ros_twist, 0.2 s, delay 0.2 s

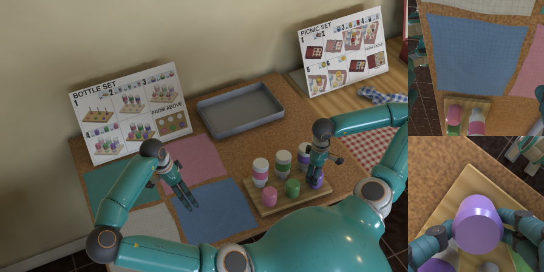R 354 -251 74, -1 -1 -100, -58 82 -1, 40, tips 0 -28 145, 12 29 146, -12 28 146. L 434 218 192, -1 -31 -95, 100 -1 0, 126, tips 0 75 145, 12 -74 147, -12 -74 147. Base. Camera -443 486 1405, 63 -26 -73, -43 -90 -6

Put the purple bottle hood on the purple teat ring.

right_twist: {linear: {x: 0.000, y: 0.001, z: -0.008}, angular: {x: 0.00, y: 0.00, z: 0.00}}
right_gripper: {position: 0.025}
right_thumb: {thumb_x: 0.000, thumb_y: 0.000, thumb_z: 0.000}
right_index: {index_x: 0.000, index_y: 0.000, index_z: 0.000}
right_middle: {middle_x: 0.000, middle_y: 0.000, middle_z: 0.000}
left_twist: {linear: {x: 0.000, y: 0.000, z: 0.000}, angular: {x: 0.00, y: 0.00, z: 0.00}}
left_gripper: {position: 0.126}
left_thumb: {thumb_x: 0.000, thumb_y: 0.000, thumb_z: 0.000}
left_index: {index_x: 0.000, index_y: 0.000, index_z: 0.000}
left_middle: {middle_x: 0.000, middle_y: 0.000, middle_z: 0.000}
cmd_vel: {linear: {x: 0.000, y: 0.000}, angular: {z: 0.00}}
